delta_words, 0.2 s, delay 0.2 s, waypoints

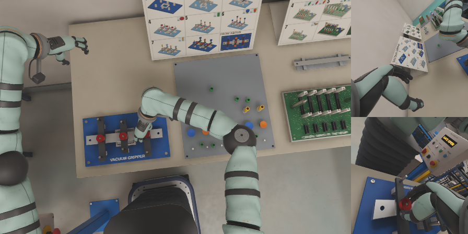R -117 982 108, 1 100 0, -59 1 -81, 22, tips 12 23 104, 20 58 105, 5 57 104. L -301 746 312, 0 100 0, -79 0 -62, 50, tips 13 -8 105, 20 -71 106, 5 -71 106. Base. Camera 1042, 0 99 17, 100 0 0

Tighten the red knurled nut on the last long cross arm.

R right 2 up 1 cw 51 close 16t502513496i499491498m500494498 L right 1 tipaway 0t500500500i500499500m500499500 B500500500
